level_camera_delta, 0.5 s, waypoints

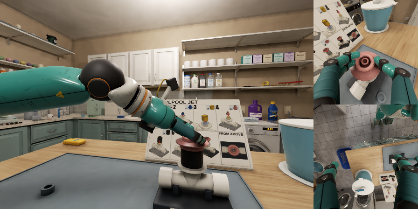R 355 -239 7, 0 100 1, -94 0 34, 126, tips 0 -75 146, 12 74 147, -12 74 147. L 87 80 331, 77 50 40, 37 17 -92, 36, tips 0 27 145, 12 -21 145, -12 -31 147. Base. Head 20 1. Camera 254, 0 2 100, 100 0 0

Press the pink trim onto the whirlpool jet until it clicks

R500500500 L499498501500500500483t500492498i500502500m500515497 B500500500 E499500
